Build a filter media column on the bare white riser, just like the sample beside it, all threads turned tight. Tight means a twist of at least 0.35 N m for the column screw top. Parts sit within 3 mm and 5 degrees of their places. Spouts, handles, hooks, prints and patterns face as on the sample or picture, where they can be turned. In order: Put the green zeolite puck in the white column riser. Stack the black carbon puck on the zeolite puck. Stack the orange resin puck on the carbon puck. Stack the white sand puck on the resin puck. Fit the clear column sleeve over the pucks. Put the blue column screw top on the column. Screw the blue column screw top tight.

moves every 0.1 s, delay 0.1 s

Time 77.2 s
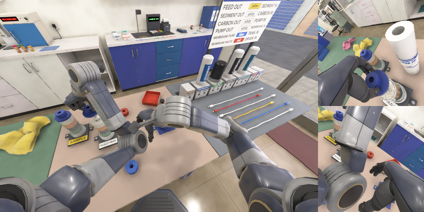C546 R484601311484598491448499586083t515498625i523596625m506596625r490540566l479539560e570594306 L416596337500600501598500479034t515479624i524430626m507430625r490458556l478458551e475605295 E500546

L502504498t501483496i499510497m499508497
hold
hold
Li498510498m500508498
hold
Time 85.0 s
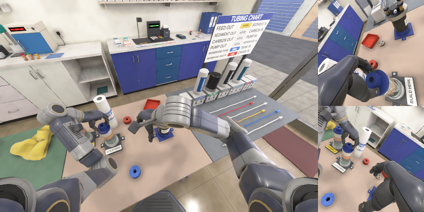C546 R484601311484598491448499586083t515498625i523596625m506596625r490540566l479539560e570594306 L417630337500600500435500424034t515480625i524430626m506431626r490457556l478458551e437627277 E500546

L501502498500521500500e458497487
L501502498500521500500e462494490
L501501498500525500500e459489492
L501502498500533500500e452481495
L501502497500538499500e450473499
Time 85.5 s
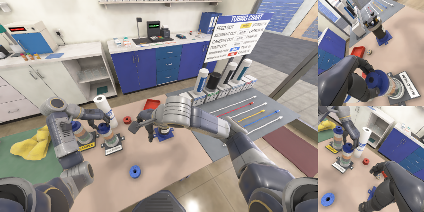C546 R484601312484598491448499586083t515498625i523596625m506596625r490540566l479539560e570594306 L417631337499600501407500463034t515480625i524430626m506431625r490457556l478458551e414622272 E500546

L501502497499543499500e450463504
L500502497499547500500e453453511
L500502496500548500500e460446517
L500502496500547500500e470443521
L499502497500542500500e482447523
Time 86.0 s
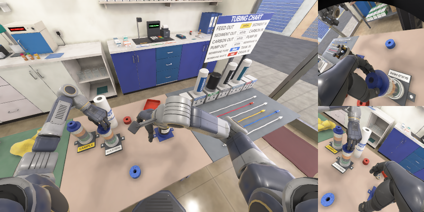C546 R484601311484598491448499586083t515498625i523596625m506596625r490540566l479539560e570595306 L418631337500600501412499547034t515480625i524431626m506431625r490457556l478458551e391596279 E500546

L499502497499534500500e492457522
L499502497499520500500
hold
hold
L500499498500500500500
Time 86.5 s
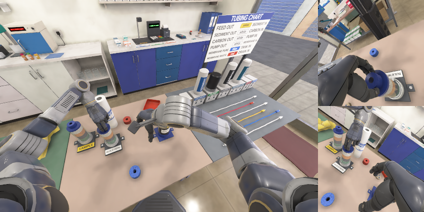C546 R484600311484598491448499586083t515498625i523596625m506596625r490540566l479539560e570594306 L417631336500600500431500573034t515480625i524431626m506431625r490457556l478458551e389584285 E500546

hold
hold
hold
L501499499
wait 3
Lt502484497i499508498
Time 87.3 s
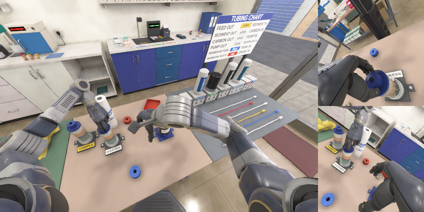C546 R484600311484598491448499586083t515498625i523596625m506596625r490540566l479539560e570594306 L418630337500600500431500573034t515480625i524431626m507431626r490457556l478458551e389584285 E500546

L500501498500498500500t501492499i499504499m500503499
L499502497500495500500t500501500i500499500m500499500e496497496
L499502497500489500500t500502500i500498500m500498500e491491492
L499502498500481500500t501502500i500497500m500497500e488491487
L500500498500468500500t501503500i500496500m500497500
L500499498500456500500t500507500i500491500m500491500r500502502l500501502e485512464
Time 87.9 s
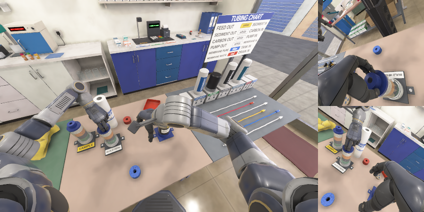C546 R484600311484598491448500586083t515498625i523596625m506596625r490540566l479539560e570594306 L417631336500600500416500554040t515483625i524428626m507427626r490457556l478458551e384583278 E500546

L501500498501451500500t500514500i500484500m500482499r500501504l500501503
L501501498501450500500t500519499i500479499m500479499r500503504l501502506
L501501499500450500500t500513499i500485499r500501506l501501504
L501501499500450500500i500493500r500500504l500500503
L501501499500450500500r500500504l500500502
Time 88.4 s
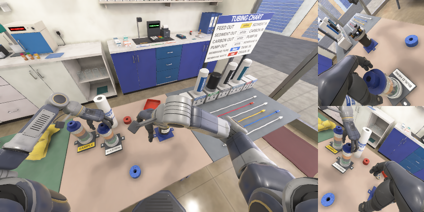C546 R484600311484598491448499586083t515498625i523596625m506596625r490540566l479539560e570594306 L417632336499600500404499473081t515501624i524406625m507405625r490460561l478460556e380592258 E500546

L501501499501450500500
L502501499501451500500r500500502l501500501e505510473
L502501499500452499500l501500501
L501501499500452500500r500500501
L501501500500452500500l500501501
